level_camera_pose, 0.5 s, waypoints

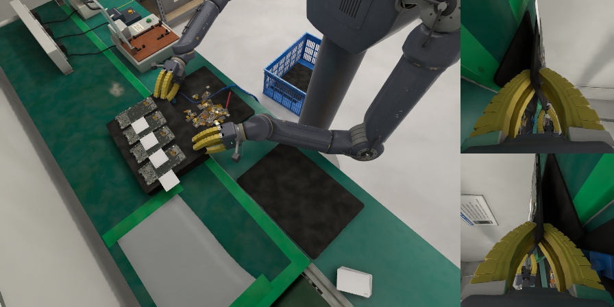R -319 783 675, -35 18 -92, 10 98 16, 3. L -168 784 460, -97 19 -17, -18 -98 -6, 5. Camera 1608, -5 88 48, 100 6 0
R420696419465518408510598516003 L458696365403519483482402494005

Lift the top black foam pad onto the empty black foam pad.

R421693418468541414515591538073 L457693365410541484460409493073
